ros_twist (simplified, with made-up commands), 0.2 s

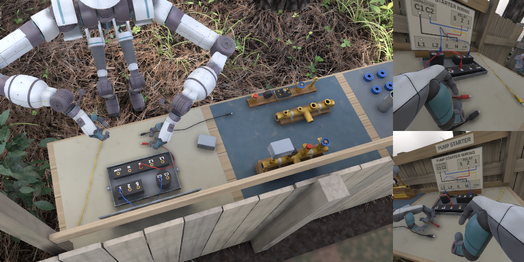R 696 -123 110, 1 67 -75, 100 -2 -1, 12, tips 24 35 133, 26 81 135, 9 54 93. L 761 69 19, -14 -66 -74, -98 21 0, 9, tips 24 -37 132, 26 -78 135, 9 -54 92. Base. Camera 1549 -33 1701, -41 18 -89, 29 96 6

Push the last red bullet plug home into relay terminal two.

right_twist: {linear: {x: 0.000, y: 0.000, z: 0.000}, angular: {x: 0.00, y: 0.00, z: 0.00}}
right_gripper: {position: 0.012}
right_thumb: {thumb_x: 0.000, thumb_y: 0.000, thumb_z: 0.000}
right_index: {index_x: 0.000, index_y: 0.000, index_z: 0.000}
right_middle: {middle_x: 0.000, middle_y: 0.000, middle_z: 0.000}
left_twist: {linear: {x: 0.022, y: -0.063, z: -0.046}, angular: {x: 0.00, y: 0.00, z: -0.13}}
left_gripper: {position: 0.007}
left_thumb: {thumb_x: 0.000, thumb_y: 0.000, thumb_z: 0.000}
left_index: {index_x: 0.004, index_y: 0.014, index_z: -0.006}
left_middle: {middle_x: 0.000, middle_y: 0.002, middle_z: -0.004}
cmd_vel: {linear: {x: 0.000, y: 0.000}, angular: {z: 0.00}}
